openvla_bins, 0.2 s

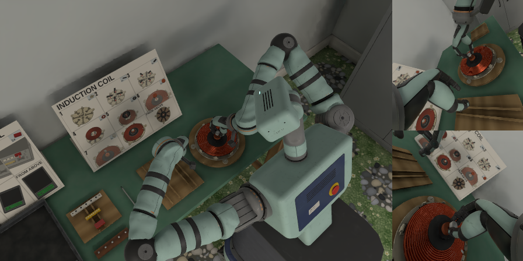R 82 8 1328, -3 49 87, -76 -58 29, 12, tips 12 27 104, 20 51 105, 6 52 105. L -45 82 1230, 1 54 84, -26 81 -52, 15, tips 13 -20 105, 12 -59 105, 6 -37 62. Base. Camera 1960, 0 -53 -84

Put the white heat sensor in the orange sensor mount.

128 129 130 130 128 128 0 128 128 128 128 128 128 128 128 128 128 128 128 128 128 128 48 128 128 128 128 128 128 128 128 128 128 128 128
